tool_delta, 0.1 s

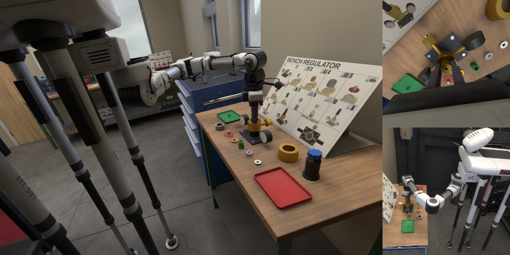R 206 342 668, -1 100 0, -20 0 -98, 24. Base. Camera 1282, -8 46 89, 99 17 0

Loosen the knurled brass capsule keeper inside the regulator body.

R500500499499500447476 B500500500
